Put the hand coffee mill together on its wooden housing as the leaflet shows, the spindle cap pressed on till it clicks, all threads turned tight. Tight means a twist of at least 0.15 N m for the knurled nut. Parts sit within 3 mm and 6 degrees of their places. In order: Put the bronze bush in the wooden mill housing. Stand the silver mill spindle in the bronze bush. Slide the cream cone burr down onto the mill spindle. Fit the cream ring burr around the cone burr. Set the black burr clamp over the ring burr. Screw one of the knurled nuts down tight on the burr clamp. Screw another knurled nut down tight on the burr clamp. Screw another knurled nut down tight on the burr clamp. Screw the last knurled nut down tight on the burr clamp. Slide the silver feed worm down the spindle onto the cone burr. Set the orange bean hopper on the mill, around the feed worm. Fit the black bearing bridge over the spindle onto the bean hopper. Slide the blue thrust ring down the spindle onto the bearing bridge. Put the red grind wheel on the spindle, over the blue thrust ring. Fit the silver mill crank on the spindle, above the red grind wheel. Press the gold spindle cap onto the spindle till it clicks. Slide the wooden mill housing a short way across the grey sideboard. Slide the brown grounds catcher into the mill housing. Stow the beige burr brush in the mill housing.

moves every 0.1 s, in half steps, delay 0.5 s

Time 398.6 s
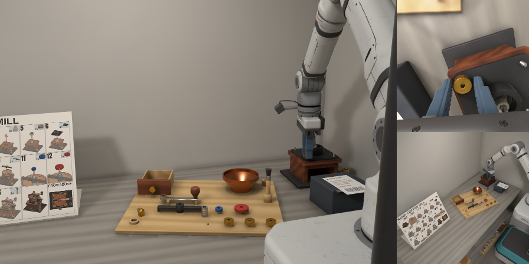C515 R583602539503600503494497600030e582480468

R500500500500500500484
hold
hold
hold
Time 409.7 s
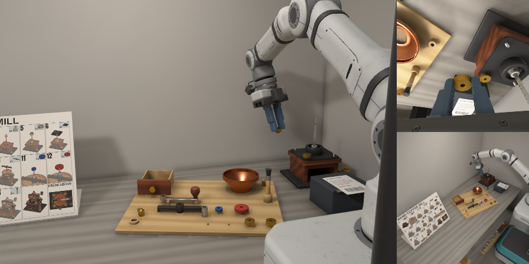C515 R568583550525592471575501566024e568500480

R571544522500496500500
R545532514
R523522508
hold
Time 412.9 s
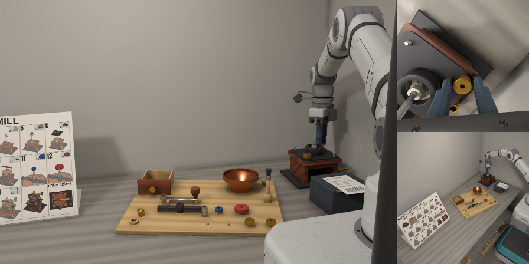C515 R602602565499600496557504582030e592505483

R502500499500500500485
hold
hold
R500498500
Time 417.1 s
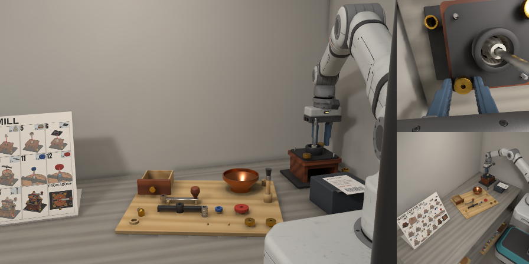C515 R602602565498600497402497479030e593505483

R499500498502388503500
R500500500502388503500
R500500500502386503500
R500500500502386503500
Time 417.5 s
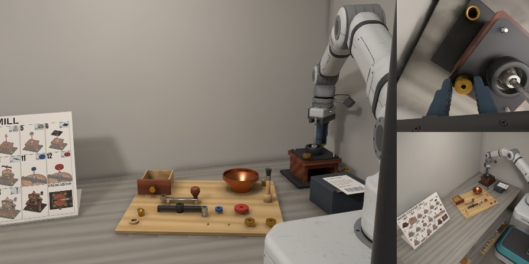C515 R602602565498600496454496411030e593505483

R502500499502388503500
R502498499502388503500
R500498500502388503500
R499498498502388503500
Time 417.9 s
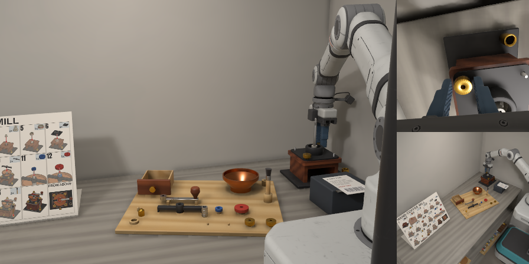C515 R602602565498600496525497403030e593505483

R499500498502388503500
R500500500502388503500
R500500500502388503500
R500500500502388503500
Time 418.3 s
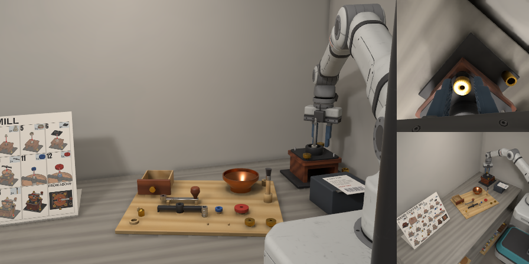C515 R602602565498600496593501462030e593505483

R500498500502386503500
R500498500502394503500
R500500500501434502500
R502500499500476500500
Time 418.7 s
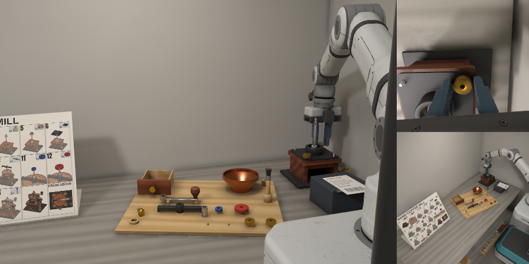C515 R602602565498600496591504542030e593505483

R502500499500496500500
R500500500500500500484
hold
hold
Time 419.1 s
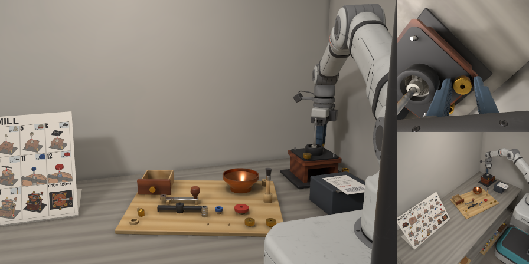C515 R601602565497600496545505589030e593505483

R500500500
hold
hold
R500500500499546498500
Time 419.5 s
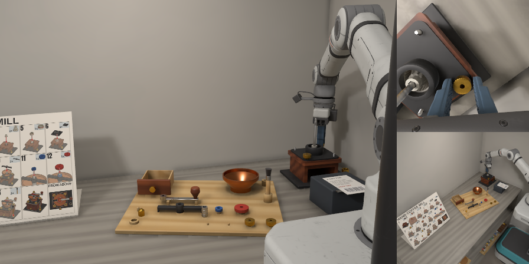C515 R602602565498600496541505591024e593505483

R500500500499592498500
R500500500498610497500
R500498500496612498500
R500498500496612498500
R500498500498612497500
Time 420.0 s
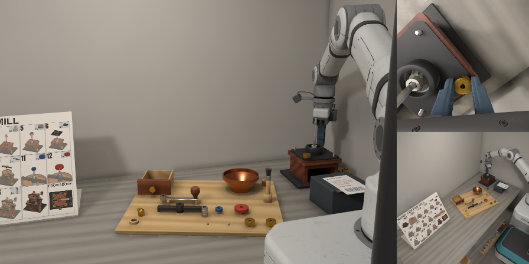C515 R602602565498600496552504586023e593505483

R500498500498614497500
R500498500498614497500
R500498500498612497500
R502498499498612497500
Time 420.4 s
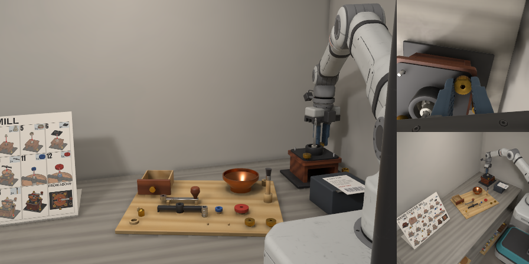C515 R601602565498600497598503521022e593505483

R502498499498612497500
R502498499495612496500
R502498499495612496500
R502498499496614495500
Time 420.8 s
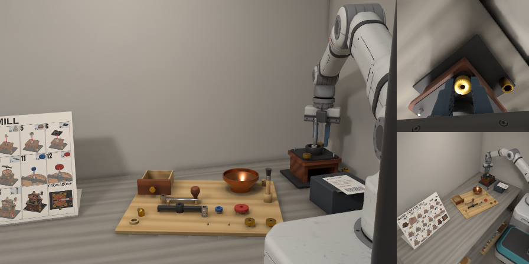C515 R601602565497600497581500442022e593505483

R502498499496614495500
R502498499495612496500
R502498499495612496500
R502498499495612496500
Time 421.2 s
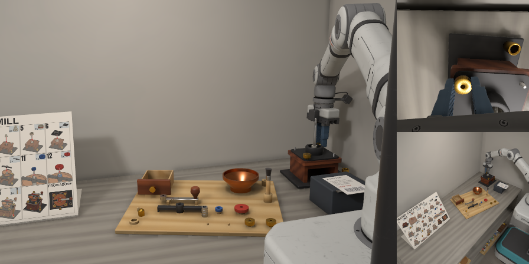C515 R601602565497600497513497401022e593505483

R502498499496612498500
R502498499498606497510
R502498499498568497508
hold
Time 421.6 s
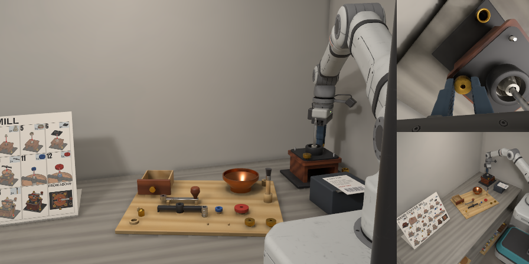C515 R601602565497600497435496424022e593504483

hold
R500500500500492500500
R500500500501454502500
R500500500502412503500
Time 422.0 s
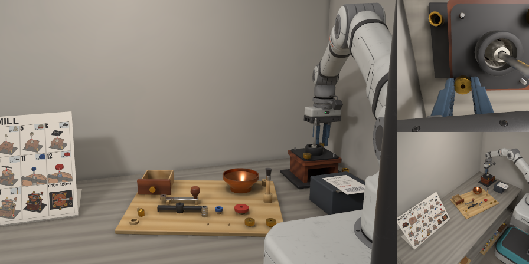C515 R601602565498600497402497480022e593504482

R499500498502392503500
R499500498502388503500
R500500500502388503500
R500498500502388503500
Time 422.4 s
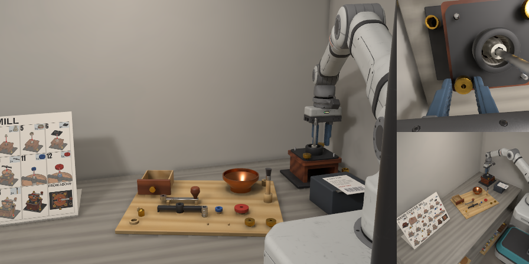C515 R602602565498600497402497479030e593505483

R500500500502388503500
R500500500502388503500
R500500500502388503500
R500498500502386503500
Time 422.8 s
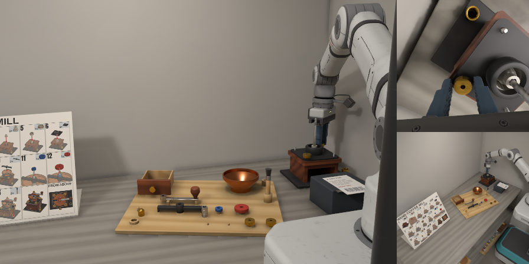C515 R602602565497600497446496416030e593505483

R500498500502386503500
R500500500502388503500
R500500497502388503500
R500500497502388503500
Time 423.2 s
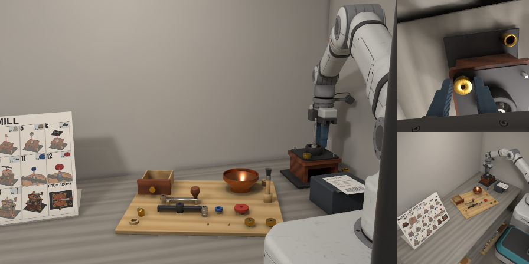C515 R602602565497600497525497403030e593505483

R500498500502388503500
R500500500502388503500
R500500500502388503500
R500498500502388503500
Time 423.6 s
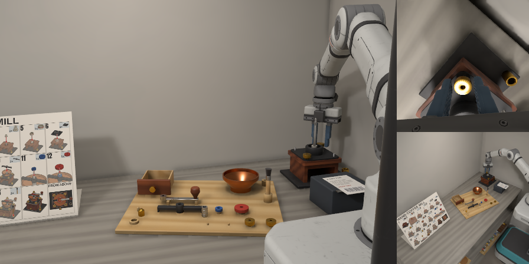C515 R602602565497600496588501453030e593505483

R500498500502388503500
R500500500502394503500
R500500500501432502500
hold
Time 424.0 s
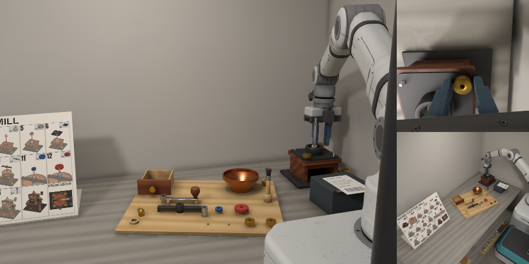C515 R602602565497600496594504533030e593505483

R500500497
R500500497500500500484
hold
hold
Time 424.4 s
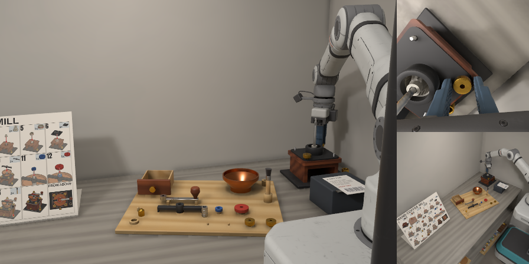C515 R602602565497600496545505589030e593505483

hold
hold
hold
hold
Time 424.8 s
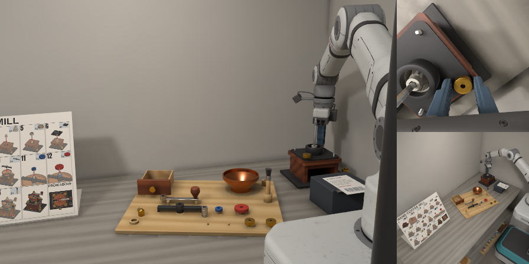C515 R602602565498600496540505591030e593505483

hold
R500500500499546498500
R500500500499592498500
R500500500498612497500
R500500500498612497500
R500500500498612497500
R500500500496612498500
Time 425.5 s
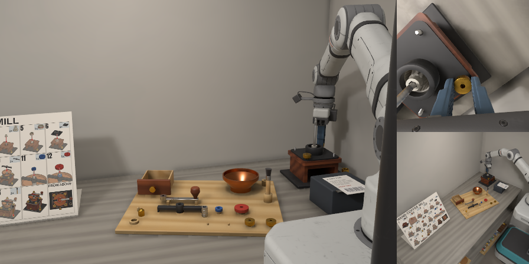C515 R602602565498600496541505591023e593505483

R500498500496612498500
R500498500498612497500
R501498502498614497490
R501498502498614497500
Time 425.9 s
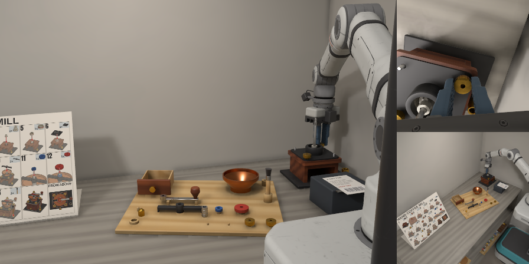C515 R602602565498600497592503540023e593505483

R503498500496612495500
R503498500496612495500
R503498500496612495500
R503498500496612495500
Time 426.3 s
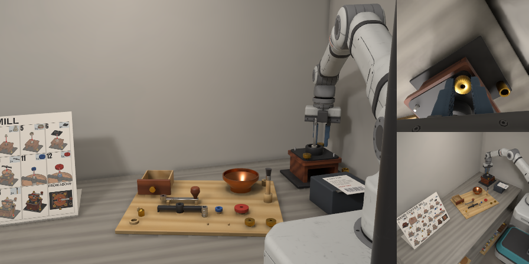C515 R601602565497600496592501460022e593505483

R502498499496612495500
R502498499495614496500
R502498499495614496500
R502498499495612496500
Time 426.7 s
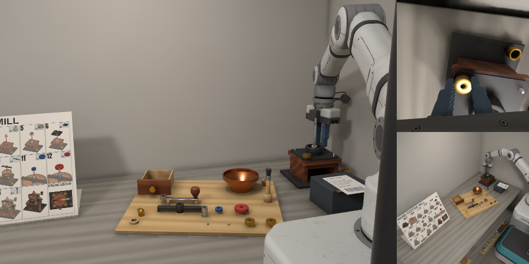C515 R601602565497600497533498405022e593505483

R502498499495612496500
R502498499498604497510
R502498499499566498508
R502498499499526498500
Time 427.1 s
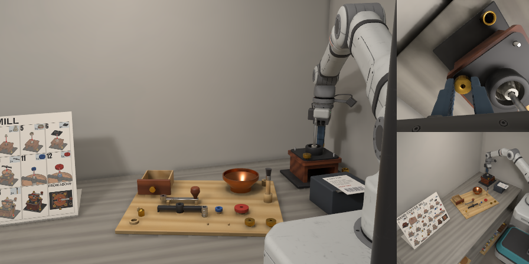C515 R601602565497600497443496418022e593505483

hold
R497500500500492500500
R500500500501454502500
R500500500502412503500
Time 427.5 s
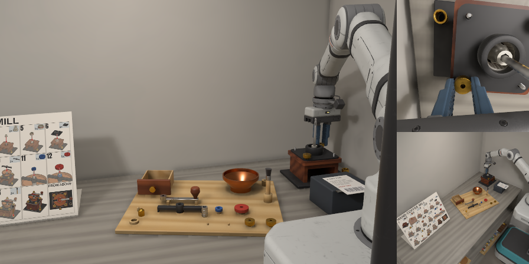C515 R601602565497600497404497473022e593505483

R500500500502392503500
R500500500502388503500
R500498500502386503500
R502500499502386503500
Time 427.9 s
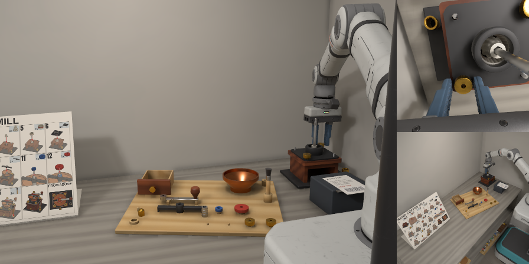C515 R602602565498600497402497483030e593505483

R500500497502388503500
R499500498502388503500
R500498500502388503500
R500498500502388503500
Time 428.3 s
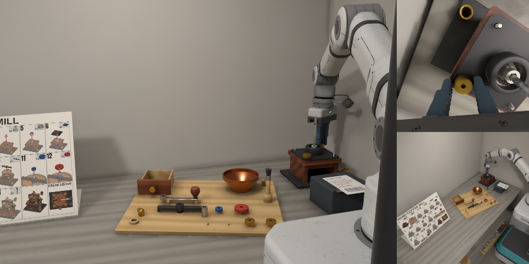C515 R602602565497600497446496416030e593505483

R500500500502388503500
R500500500502388503500
R500500500502388503500
R500498500502388503500
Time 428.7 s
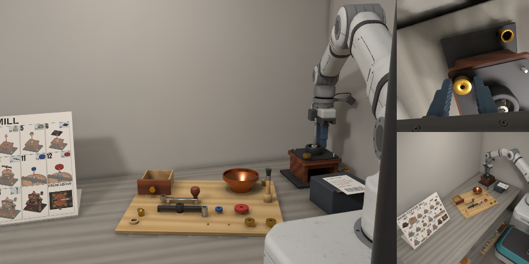C515 R602602565497600496515497401030e593505483

R500498500502386503500
R500500500502386503500
R500500497502388503500
R500500497502388503500
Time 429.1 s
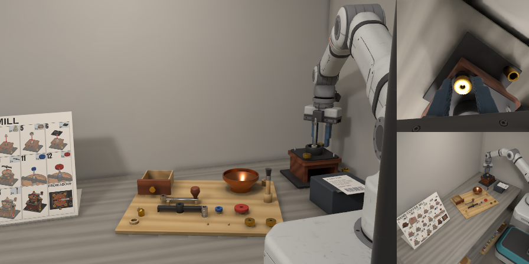C515 R602602565498600496583500444030e593505483

R500498500502388503500
R501500502502396503500
R500500500501434502500
R500500497501474502500
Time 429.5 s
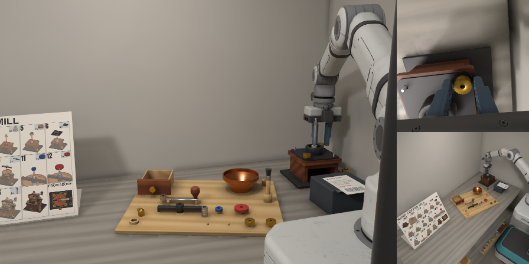C515 R602602565497600496594504533030e593505483

hold
R500498500500500500484
hold
hold
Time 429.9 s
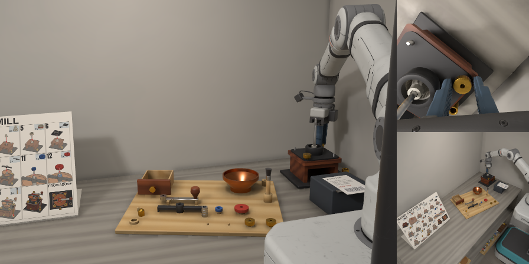C515 R602602565498600496551505586030e593505483

hold
hold
hold
R500500500499546498500
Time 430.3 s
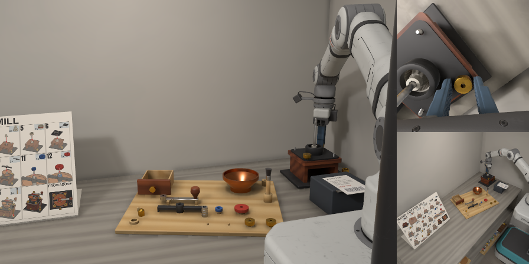C515 R602602565497600496540505591026e593505483

R500500500498592497500
R500500500498612497500
R500500500498612497500
R500500500498612497500
R500500500496612498500
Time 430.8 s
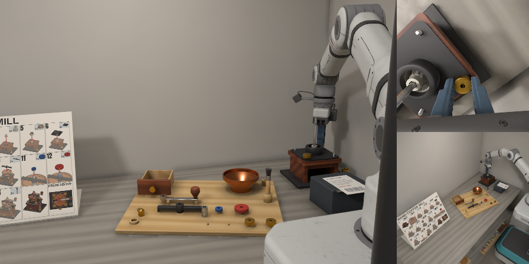C515 R602602565497600496540505591023e593505483

R500500500496612498500
R500500500498614497500
R500500500498614497500
R502500499496612495500
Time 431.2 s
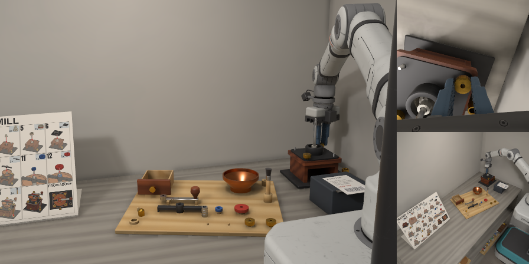C515 R601602565498600497591504540022e593505483

R502500499496612495500
R502500499496612495500
R502500499498612497500
R502500499495612496500
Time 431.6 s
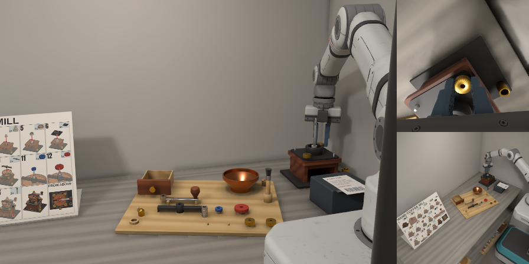C515 R601602565497600497592501460022e593505483

R502500499495614496500
R502500499495614496500
R502500499498612497500
R502500499496612495500
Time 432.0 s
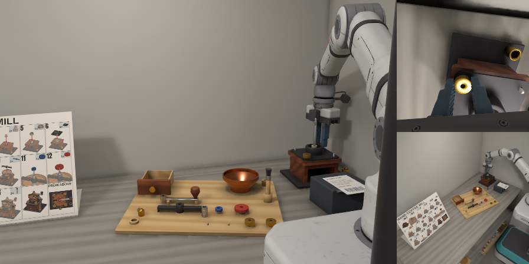C515 R601602565497600497533498406022e593504483

R502500499495612496500
R502498499496606498510
R502498499499568498508
hold
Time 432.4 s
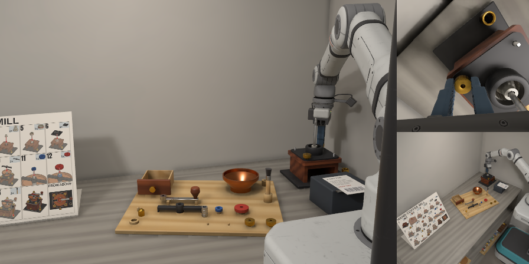C515 R601602565497600497452496412022e593505483

hold
R500500500500492500500
R498500501500454500500
R500500500501412502500
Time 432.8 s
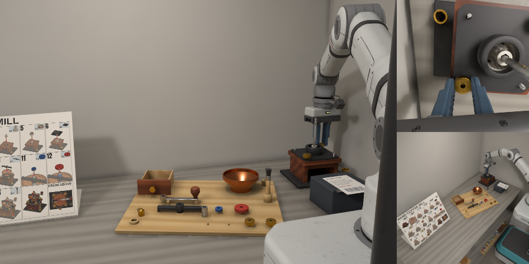C515 R601602565497600497404496474022e593505483

R500500500502392503500
R500500500502388503500
R500498500502388503500
R499498498502388503500
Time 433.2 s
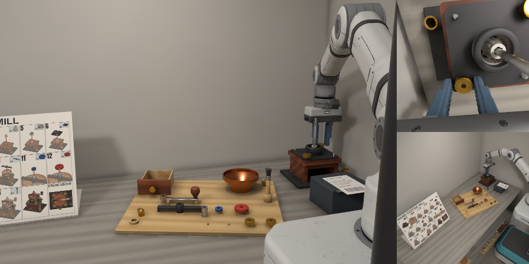C515 R602602565497600497402497483030e593504483

R500500500502388503500
R500500500502386503500
R500500500502386503500
R502498499502388503500
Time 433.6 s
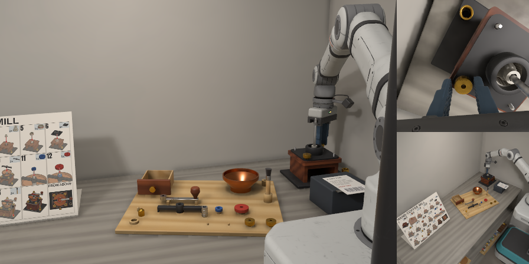C515 R602602565498600497437496422030e593505483

R502498499502388503500
R500500500502388503500
R499500498502388503500
R499500498502388503500
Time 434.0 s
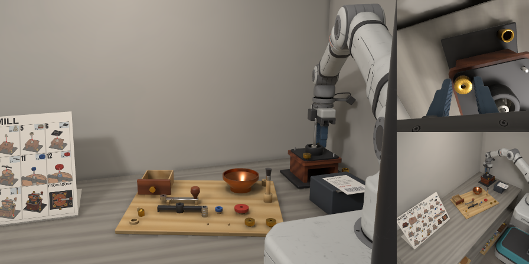C515 R602602565498600497515497401030e593505483

R500498500502388503500
R500500500502388503500
R500500500502388503500
R500500500502386503500
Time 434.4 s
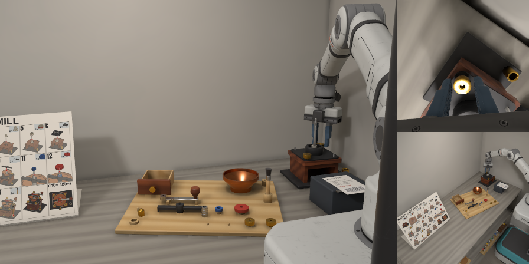C515 R602602565498600497583500444030e593505483

R500498500502386503500
R500500500502396503500
R500500500501434502500
hold
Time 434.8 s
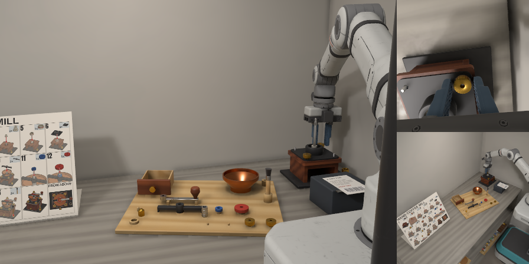C515 R602602565497600496594504533030e593505483

R500500497500496500500
R500498497500500500484
R500498500
hold
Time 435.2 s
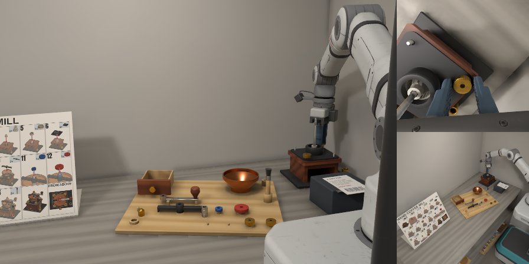C515 R602602565497600496545505589030e593505483

hold
hold
hold
hold
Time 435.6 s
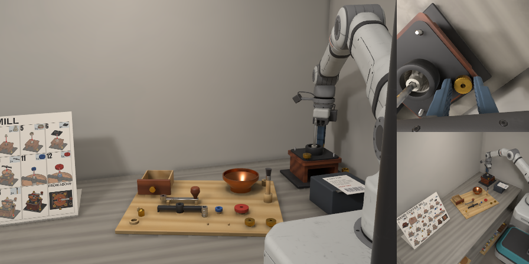C515 R602602565497600496541505591030e593505483

hold
R500500500499546498500
R500500500498592497500
R500500500498610497500
R500500500498610497500
R500500500498612497500
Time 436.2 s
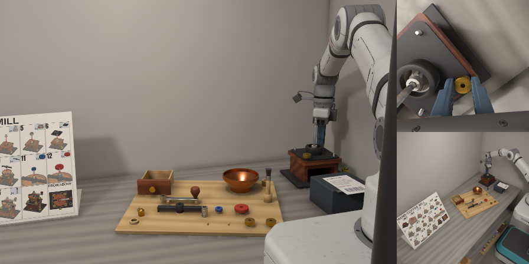C515 R602602565498600496541505591023e593505483

R500500500498612497500
R500500500498612497500
R500500500498612497500
R502500499498612497500
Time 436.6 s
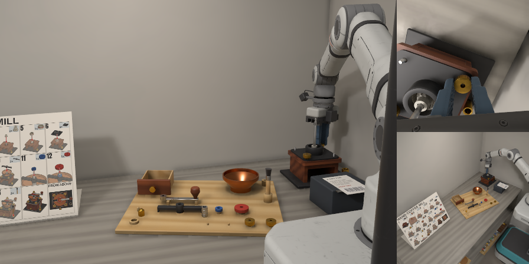C515 R602602565498600496587504550023e593505483

R502500499498612497490
R502500499496612495500
R502500499495612496500
R502500499495612496500
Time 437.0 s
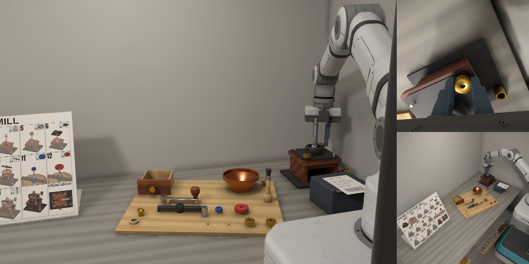C515 R601602565497600496592501461022e593505483

R502500499496612495500
R502500499496612495500
R502498499496612495500
R502498499496612498500
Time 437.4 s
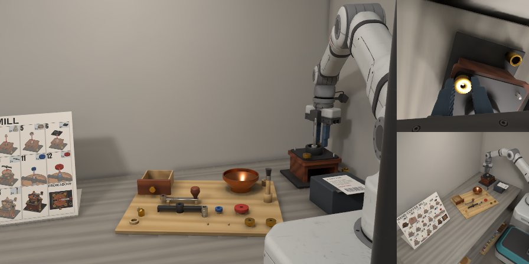C515 R601602565497600497534498406022e593505483

R502498499496604498500
R502498499498568497500
R500498500499528498500
hold
